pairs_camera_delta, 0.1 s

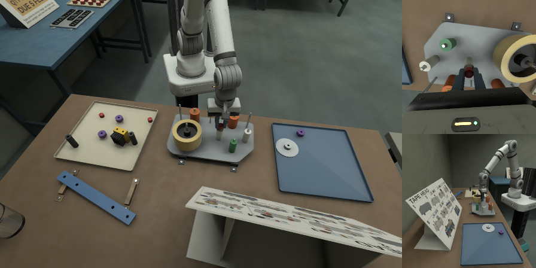R 77 -36 781, -1 61 79, -100 3 -4, 19. Base. Camera 721, 2 -61 -79

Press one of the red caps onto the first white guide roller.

position x=+0 y=+5 z=+7 rotation rx=-0.1 ry=+0.0 rz=+0.0 grip=-19 | base forward=+0 left=+0 turn_left=+0.0
